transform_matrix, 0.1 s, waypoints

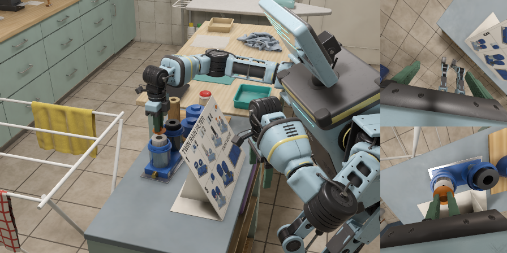R 618 -246 1010, -1 1 -100, -56 -83 0, 18. L 383 199 1082, 0 0 -100, 0 -100 0, 110. Base. Camera 802 1201 1876, -18 -84 -51, -98 21 -1
right matrix: 0.826 -0.563 -0.008 0.618 -0.563 -0.827 0.008 -0.246 -0.011 -0.002 -1.000 1.010; gripper: 0.018
left matrix: 1.000 0.001 0.001 0.383 0.001 -1.000 -0.002 0.199 0.001 0.002 -1.000 1.082; gripper: 0.110
base: 0.000 0.000 0.000

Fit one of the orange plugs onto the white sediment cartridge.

right matrix: 0.824 -0.567 -0.009 0.618 -0.567 -0.824 0.000 -0.247 -0.007 0.005 -1.000 1.002; gripper: 0.007
left matrix: 1.000 0.001 0.000 0.383 0.001 -1.000 -0.001 0.199 0.000 0.001 -1.000 1.082
